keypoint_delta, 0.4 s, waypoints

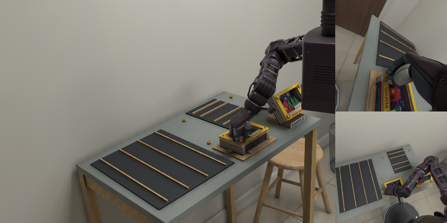R 179 767 1350, 0 100 0, -98 0 -21, 6, tips 13 30 104, 18 47 106, 3 50 106, -11 43 102, -23 45 92. Base. Camera 834, -5 42 91, 99 11 0

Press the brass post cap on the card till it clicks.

R500496500494501498506501501t500508498i499496499m501494498r500499500l500498500 B500500500
